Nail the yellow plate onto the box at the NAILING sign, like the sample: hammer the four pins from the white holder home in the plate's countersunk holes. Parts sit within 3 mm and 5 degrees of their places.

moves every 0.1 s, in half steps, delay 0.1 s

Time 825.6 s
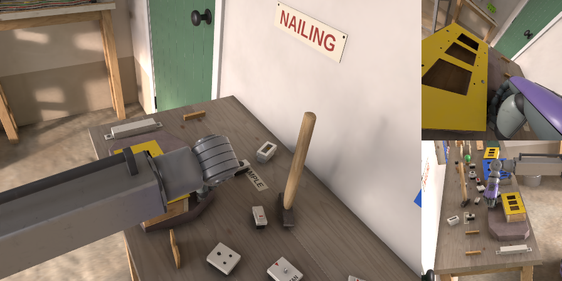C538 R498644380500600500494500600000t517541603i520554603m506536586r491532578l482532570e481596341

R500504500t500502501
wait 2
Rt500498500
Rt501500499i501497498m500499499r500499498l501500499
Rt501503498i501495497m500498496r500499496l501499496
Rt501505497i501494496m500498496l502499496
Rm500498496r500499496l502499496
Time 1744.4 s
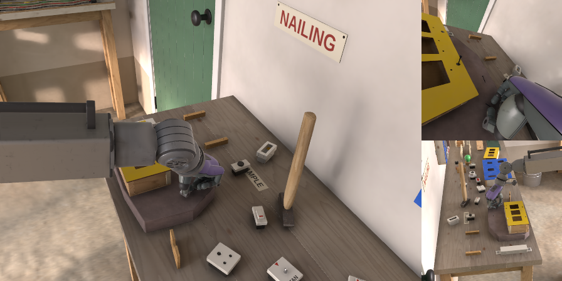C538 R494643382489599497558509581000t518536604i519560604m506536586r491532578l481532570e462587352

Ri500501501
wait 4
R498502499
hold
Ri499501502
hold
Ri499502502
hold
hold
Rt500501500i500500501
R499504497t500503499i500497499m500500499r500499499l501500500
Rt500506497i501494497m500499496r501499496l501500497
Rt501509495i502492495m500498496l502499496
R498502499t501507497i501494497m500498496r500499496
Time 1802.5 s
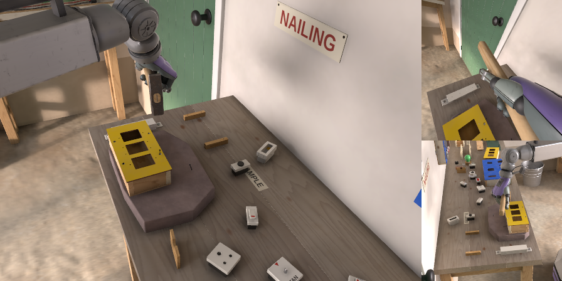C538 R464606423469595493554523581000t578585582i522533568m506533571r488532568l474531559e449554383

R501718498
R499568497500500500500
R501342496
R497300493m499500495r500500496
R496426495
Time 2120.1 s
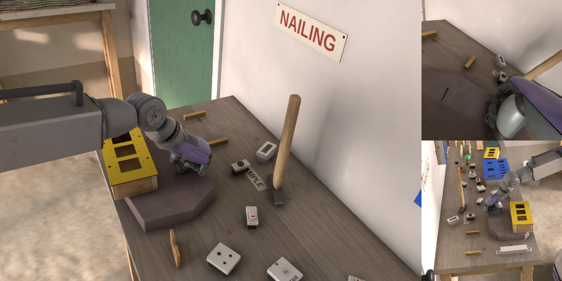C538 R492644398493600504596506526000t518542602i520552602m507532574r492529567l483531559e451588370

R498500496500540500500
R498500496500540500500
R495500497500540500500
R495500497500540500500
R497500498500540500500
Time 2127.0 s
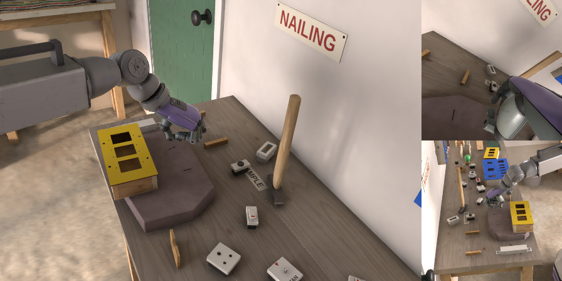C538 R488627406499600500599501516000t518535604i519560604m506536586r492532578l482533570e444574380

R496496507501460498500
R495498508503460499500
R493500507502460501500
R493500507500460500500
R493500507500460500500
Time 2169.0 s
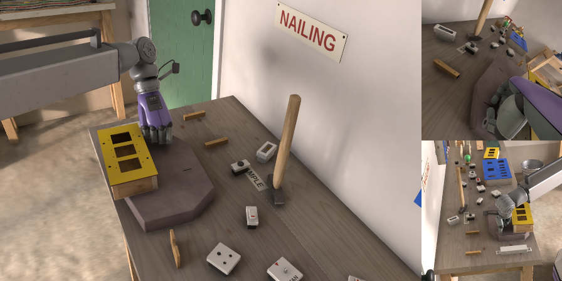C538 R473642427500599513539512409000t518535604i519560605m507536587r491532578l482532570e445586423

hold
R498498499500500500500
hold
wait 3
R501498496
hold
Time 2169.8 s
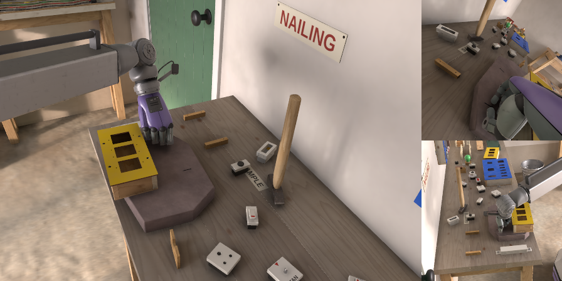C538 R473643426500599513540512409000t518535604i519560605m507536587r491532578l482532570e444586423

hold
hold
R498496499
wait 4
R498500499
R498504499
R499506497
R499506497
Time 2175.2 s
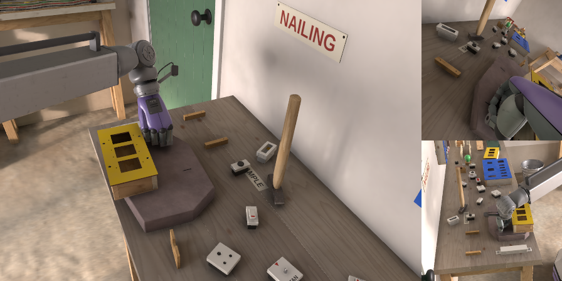C538 R473644427500599513540512409000t517542603i520553602m506536587r491531578l482532570e444587423

Rt501501499m500498496r500499496l501499496
Ri501497498m500498496
R501504498m501498496r500499496l501499496
Rt500502500m501499496r500499496l501500497
Ri500497499m500499496r500499496l501500497
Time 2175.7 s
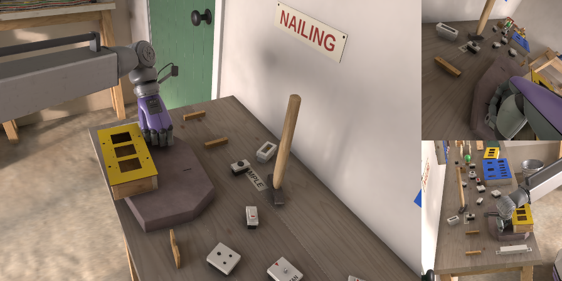C538 R473644426500599513540512409000t518542602i521552601m506534583r492530575l482531566e444587423

Rt501503499i500497498m500499496r500499496l501500497
R499504497t501504499i500496498m500499496r500499496l501500497
Rt501505499m500499496r500499496l501500497
Rt501502500i500497499m500500497r500500496
hold
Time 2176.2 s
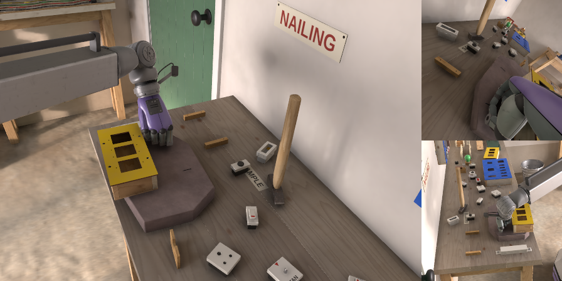C538 R473644427500599513540512409000t517541602i520552601m507533576r492529569l483531561e444587423

Rm500501500l500500502
hold
Rm500500502r500501500
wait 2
R499500497
hold
R499496497499500502500
R499494497
R499490497
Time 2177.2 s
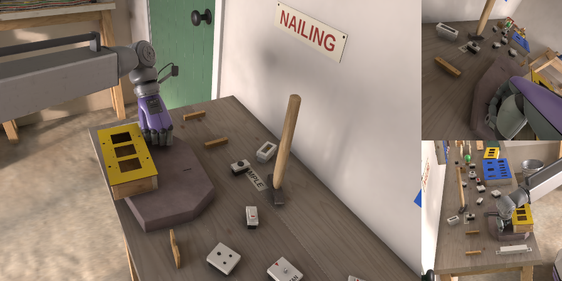C538 R473644426500599513540512409000t518541602i520551602m507533577r492530569l483531561e444587423

R499488497t501503499l501500501
hold
Rt500503499
Rt500504499i501496497
Rm500500498r499500498l501500500
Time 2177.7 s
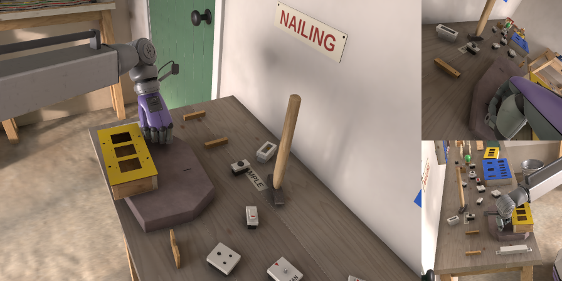C538 R473642426500599513540512409000t518542602i520552602m507533577r492530569l483531562e445586423

Rt500505498i501495496m500500497r499500496l501500499
Rm500500497l501500498
Rm500500497r500500496l501500498
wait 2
R500494500
R500492500
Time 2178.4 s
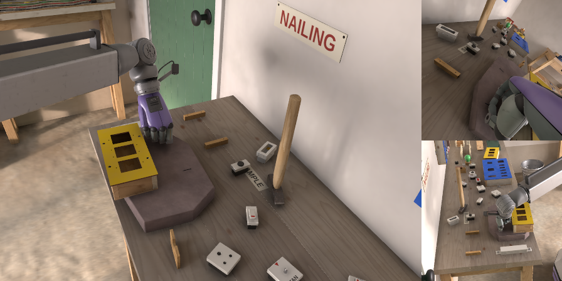C538 R473642426500599512540512409000t518542603i520552603m507533573r492530566l483531559e445586423

R503490499
R501490498m500500501l501500501
hold
R499496497r499500499
hold
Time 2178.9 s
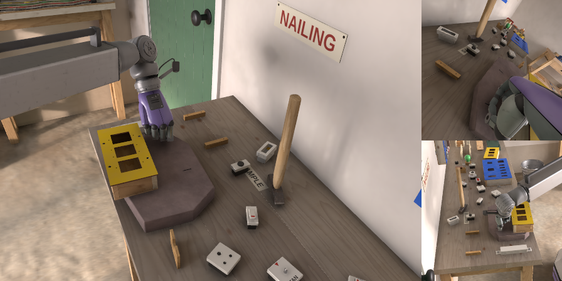C538 R473641427500599513540512409000t518542603i520552603m507533573r492530566l483531559e445584423

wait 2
R499500497
R499504497
R498506496
R498504496501500498500
R497504498
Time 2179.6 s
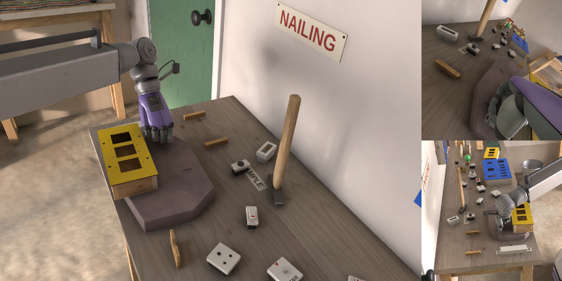C538 R473642426500599512540512409000t518542603i520552603m507533573r492530566l483531559e445585423

R499504497
R499506497
R499504497
hold
hold
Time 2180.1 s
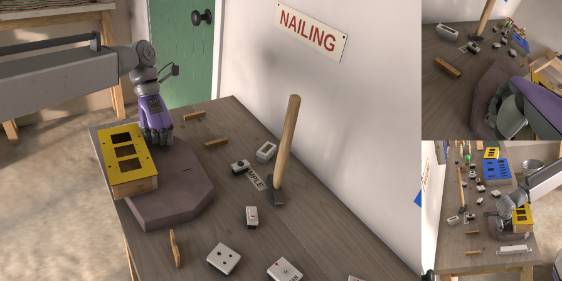C538 R473644426500599513540512409000t518542603i520552603m507533573r492530566l483531559e444587423

R499500497r500500499l500500501
Rt501502499i501498498m500500503r500500502l500500502
Rt500497500i499504500m500501503r500502505l500500505
Rt500493503i499508502m500501506r499501507l500501510
Rt499493502i498508502m499503509l500501506
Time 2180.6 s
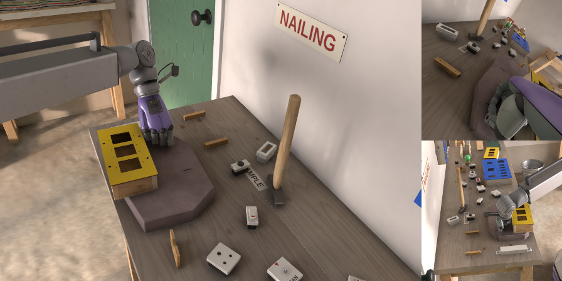C538 R473644426500599513540512409000t518542602i520553602m507533576r492530569l482530562e444587423

Rt499493502i498508503m499501506r500500503
Rt500495501i499507502m500501503r500501503l501501502
Ri498507503m500501503r500501503
R499500497t501500500l501501502
Rt500501500m500501503r500500502l500501502
Ri499506504l500501502
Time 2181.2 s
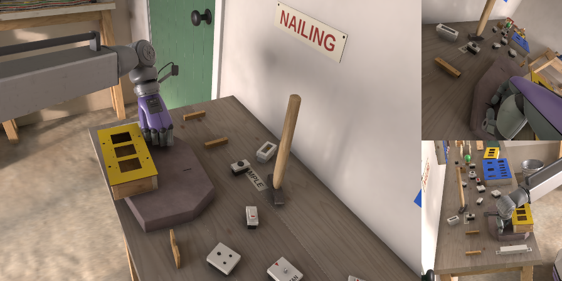C538 R473643426500599513540512409000t518534604i519559603m506536585r491532577l482532568e444587423

Rt500501500l500501502
R499500497500500500500i498506504m500500501
Ri498506504
Ri498506504
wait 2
R499500497i498506504
R499496497
R497490501
R496486502
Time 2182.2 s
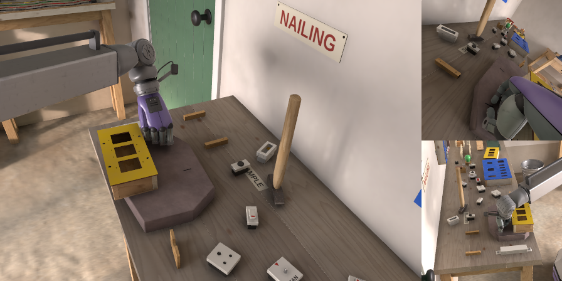C538 R473643427501599513540511409000t518535604i518562605m507536587r491532578l482533570e444586423

R495484504
R493484503i501497499
R494488501i501495497
hold
hold
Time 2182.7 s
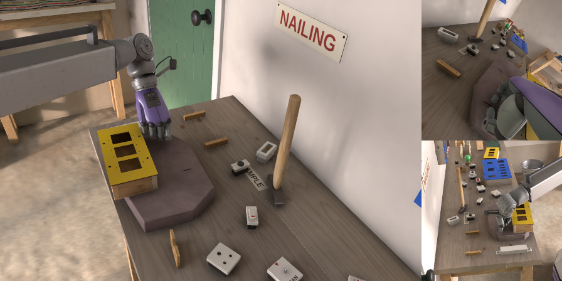C538 R472640428500599513540511409000t518535604i518562606m507536587r491532578l482533570e443584424

Ri500499499
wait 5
R503502495500496500500
R505508492500494500500
R507512490500492500500
R505510492500490500500
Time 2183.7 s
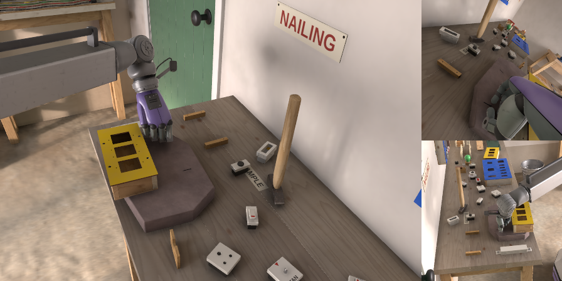C538 R473641427500599512543511410000t518535604i519561604m507536587r491532578l482533570e443585423

R504506493
R501500496
hold
hold
R499500497
R499504497
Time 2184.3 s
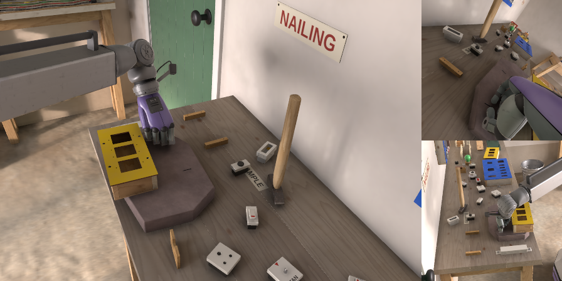C538 R473643426499599512546511412000t518535604i519561604m507536587r491532578l482533570e443586422

R499506497
R500506500
hold
hold
R498504499i500501502
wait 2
Ri499501503
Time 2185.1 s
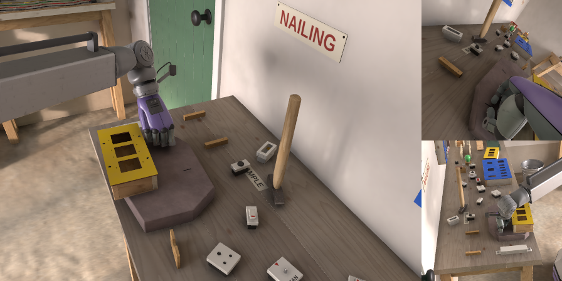C538 R473643426500599512546511412000t518536604i519559603m507536587r491532578l482533570e443587422

R500502500i499502503
hold
Ri499502503
Ri499502503
R498502499
Ri499503503
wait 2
Rt500501499i500499500
Rt500504498i501497498m500500498r500499499l501500500
R498504499t500506497i501494497m500498496r500499496l501499497
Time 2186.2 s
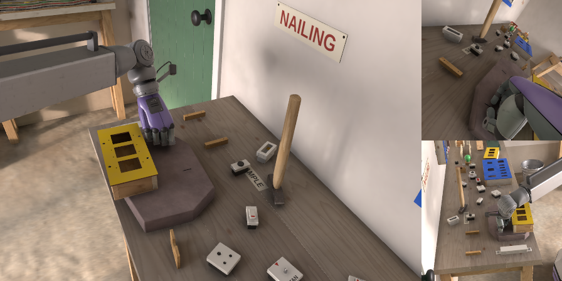C538 R473643426500599512546511412000t518536604i519559604m507536587r491532578l482533570e443587422

R500504500t500507497i501494497m500498496l502499496
Rm500498496r500499496
R499500497t500497502i499504502m500501503r500501503l500501502
R499502497m500501503r500501503l500500502
R499504497l500501502
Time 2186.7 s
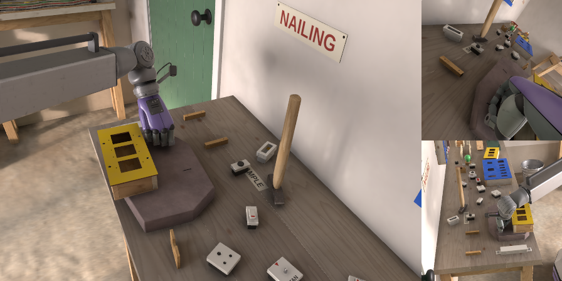C538 R473644426499599512546511412000t518541602i520554601m507534583r492531575l483532566e443587422

Ri499504503m500501502l500501502
Rt500497502i499505503l500501503
Rt500497503i499506504l500500502
R498506499
Rt499496504i498507505l500500501
Ri498507505
R499506497500500500500i498508506
Rt499495504
Ri498509506
Rt500498502i499503503
Rt500502501i500498501
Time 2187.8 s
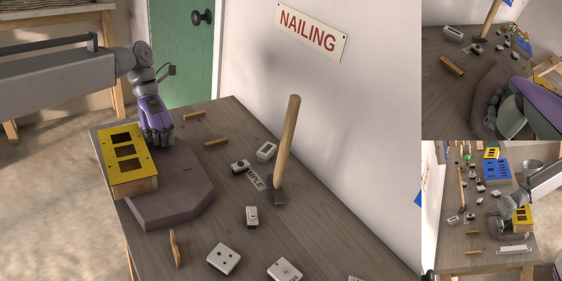C538 R473644426500599512546511412000t517539603i519555602m507536587r492532578l482532570e443587422

R499506497t500503501i500497500
hold
R499504497t500503501
hold
hold
hold
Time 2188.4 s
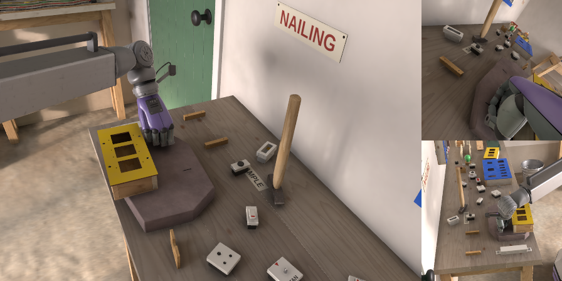C538 R473644426500599512546511412000t517541603i520553603m507536587r492532578l482532570e443587422

Rt500502501
hold
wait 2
Rt500499500
Rt501501499i501497498m500500498r500499498l500500499
Rt501504498i501495497m500498496r500499496l501499496
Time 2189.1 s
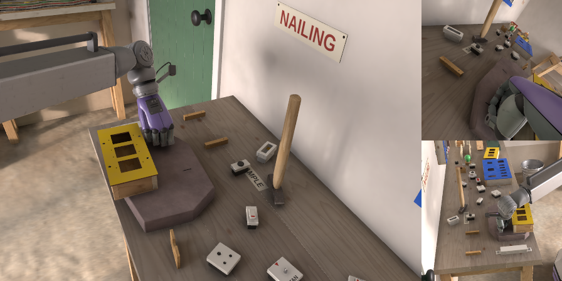C538 R473644426500599512546511412000t517541603i520553602m507536587r492532578l482532570e443587422

Rt501505498i501495497m500498496
Ri501495497m500498496r500499496l502499496
R501504498t500502500i500498499m500498496r500499496l501499496
Rm500498496r500499496
Rt500503499i500497498m500499496r500499496l501500497
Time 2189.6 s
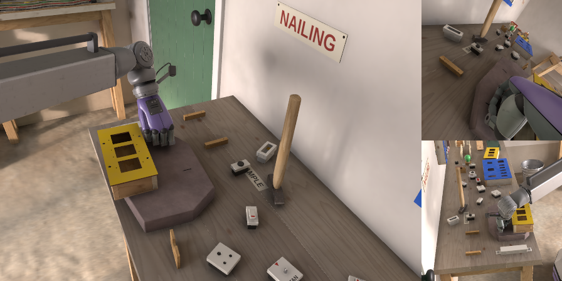C538 R473644426500599512546511412000t518542602i520551601m507533581r492530573l483531564e443587422

Rt501502500i501498499r500499496l501500498
hold
Rm500501498r500500497
Rt500503499i500497498
R501504498t500504499i500496498m500500497r500500497l500501500
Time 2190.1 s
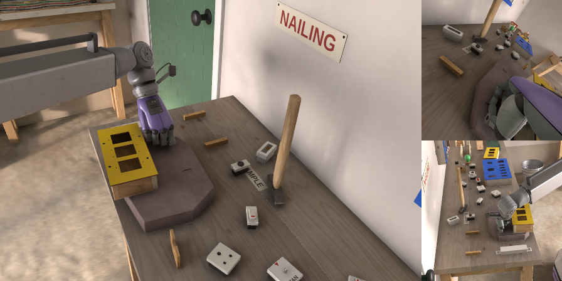C538 R473644426500599512546511412000t518542602i521551601m507533577r492529569l483530561e443588422

Rm500500497r500500496l500501499
Rt501505498i501495497m500499496l500500498
Rr500500496
hold
Rt501503499i501497498m500500498r499500497l501500499
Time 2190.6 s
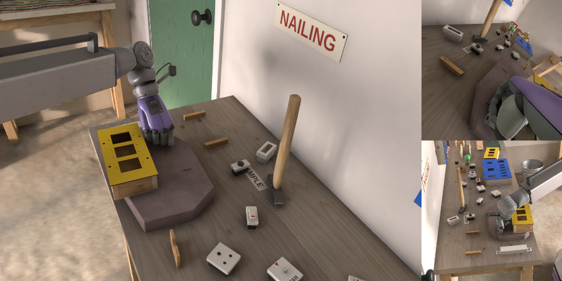C538 R473644426500599512546511412000t517542602i520551601m507532572r492529566l483531558e443588422

Rt501502500i501498499m500500501r499500499l501500501
Rm500501503r499500501l501500503
R501500498
Rt500504499i500496498m500500501r500501500
R501500498t500505499m500500499r500501498l501500500
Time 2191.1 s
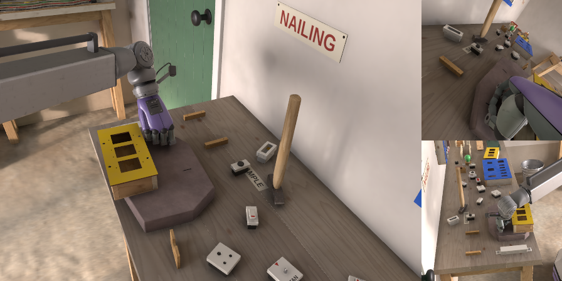C538 R473644426500599512546511412000t518542602i521551602m507533574r492529567l483530560e443588422

R499496497502500501500
R499492497i500495497m500500497r500500496l501500498
R499490497
R499490497
hold
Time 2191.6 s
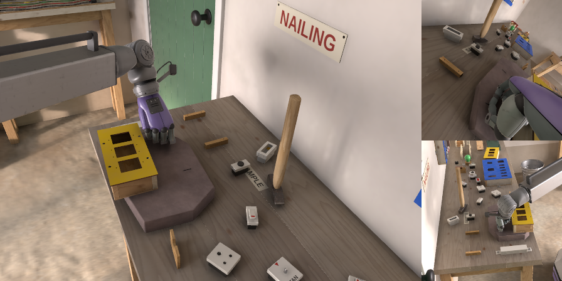C538 R473643426499599513546512412000t518542603i521552603m507533571r492529565l483530557e443586422

hold
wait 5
Rt501506497i501493495m500500499
Rt501507496
Rl500501500
hold
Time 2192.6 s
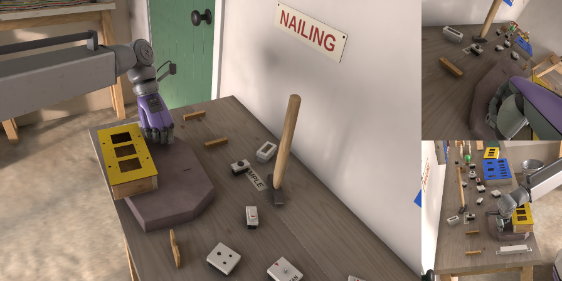C538 R473643426499599513546512412000t517542603i520552603m507533570r492529564l483530557e443586422

hold
R503484499l501500500
R506468502
R509448504500496500500
R511436502497492501500
R507440500496480499500
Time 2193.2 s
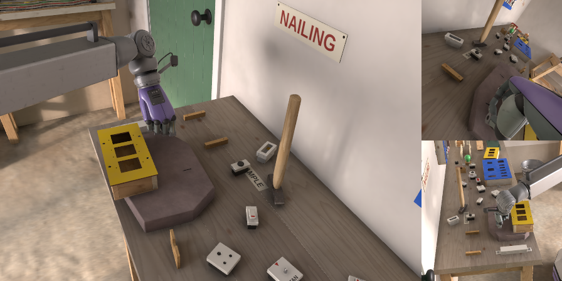C538 R475636427499599513548512413000t517542603i520552603m507533570r492529564l483531556e444581422

R504452501495468497500
R501464498493460496500
R499468497493460496500
R499472497492460497500
R499474497492460497500
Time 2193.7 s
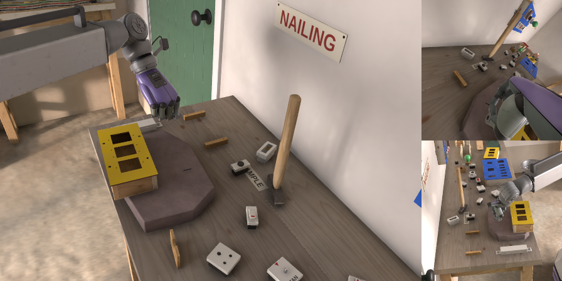C538 R476625427498600507570506429000t517542603i520552603m507533570r492529564l483531556e441573420

R499474497495460497500
R498474496495462497500
R498476496495462497500
R498480496497460498500
R498484496498460499500
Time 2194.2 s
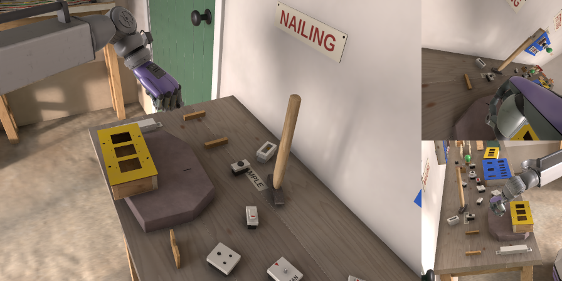C538 R476620427499600501590501457000t517542603i520552603m507533570r492529564l483531556e436569415

R499486494500460500500
R498488496501460498500
R499490494501460498500
R498490496501460498500
R498490496500460500500
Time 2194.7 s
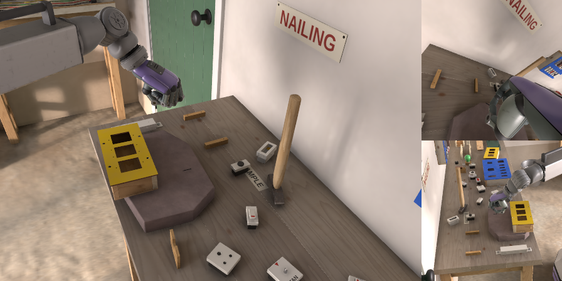C538 R475617426500600500600500490000t517542603i520552603m507533570r492529564l483531556e433566405

R498490496502460501500
R499490494500460500500
R499490494498460499500
R498490496493462496500
R497490498488466492500
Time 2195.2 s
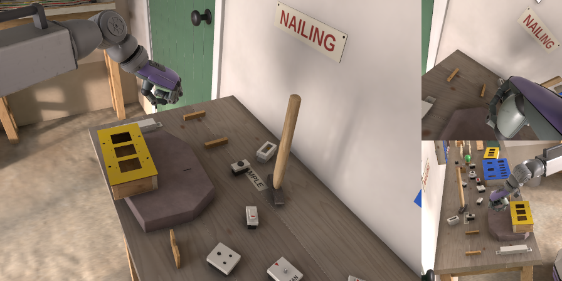C538 R475615426500600498597500525000t517542603i520552603m507533570r492529564l483531556e434565396

R497492498482470488500
R497492498475476484500
R497494498472480481500
R496494499470482480500
R497494498470482480500
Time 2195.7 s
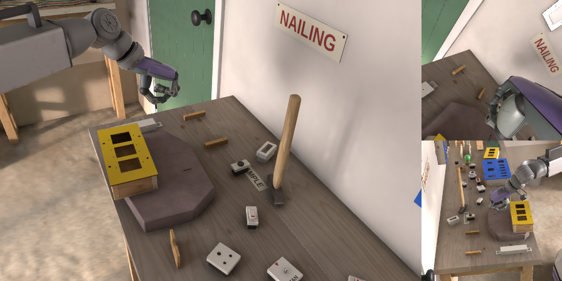C538 R475614425515597481588496546000t517542603i520552603m507533570r492529564l483531556e431565397

R497494498470482480500
R497496498470482480500
R495498497468482479500
R494498498470484480500
R495496497470484480500
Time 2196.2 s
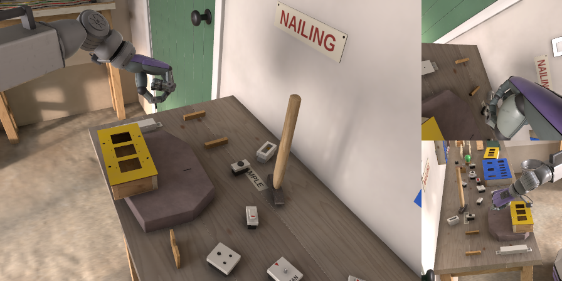C538 R475613424535584460579496561000t517542603i520552603m507533570r492529564l483531556e425568403

R497496498470482480500
R496500495469482477500
R496506495470484476500
R495516497473488472500
R496522499475490472500
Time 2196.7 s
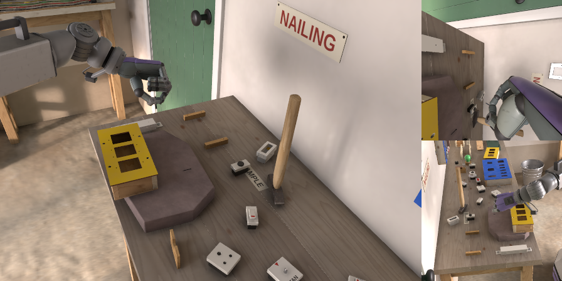C538 R475612424556564447569499572000t517542603i520552603m507533570r492529564l483531556e418574406

R497526501477490470500
R497526498475490469500
R497526498475490469500
R497526498477490470500
R498522499480492475500
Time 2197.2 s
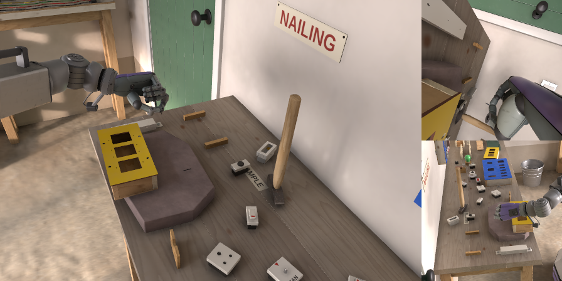C538 R475618424574534442563498578000t517543603i520552603m507533570r492529564l483531556e411591408

R497518498486494481500
R499508497492496490500
R499502497
hold
hold
hold
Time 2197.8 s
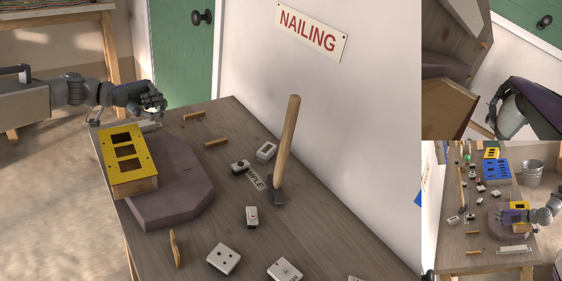C538 R475621424579521442559499581000t517543603i520552603m507533570r492529564l483531556e409600408

hold
hold
Rt502510494i502490492l501500501
Rt502511493i503489491
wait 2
Ri502492494m499500506
Rm499502507
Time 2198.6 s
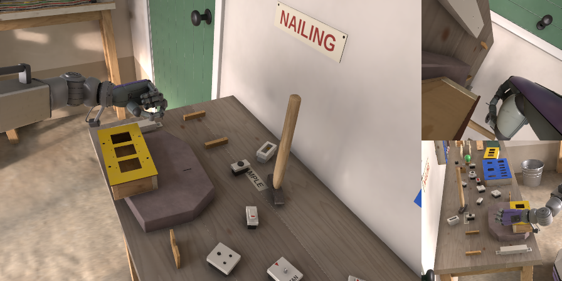C538 R475621424579521442559499581000t517543603i520552603m507533570r492529564l483531557e409600408

Rm499502507
Rm499502507
Rm500503507
Ri501493495m500503507
Rm500503507
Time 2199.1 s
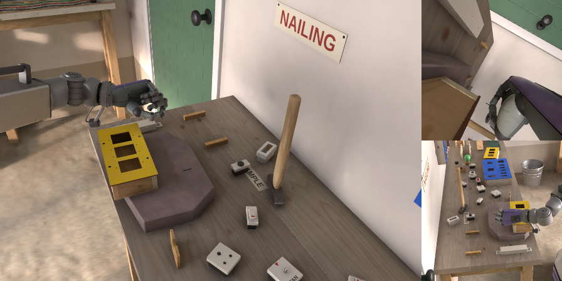C538 R475621424579521442559499581000t517543603i520552603m506535580r492529564l483531557e409600408

Ri501493495m499504507
Rm500504507
Rm500504507
Rm500505507
Rm499505507
